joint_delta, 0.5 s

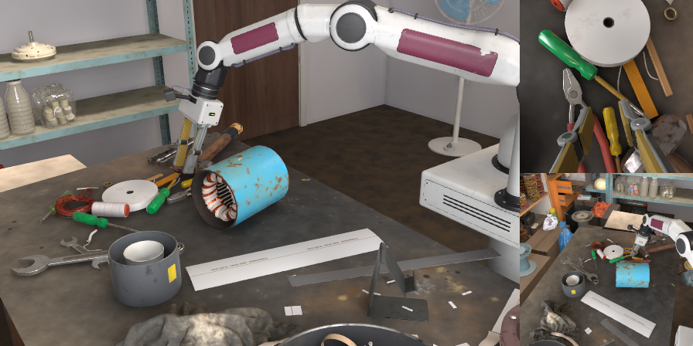R joints -36 69 41 13 53 114, 635 502 72, 13 32 -94, 98 8 17, 34. Camera -576 1066 610, 77 -50 -40, -56 -83 -4

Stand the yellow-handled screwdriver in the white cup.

R500513497500489498487
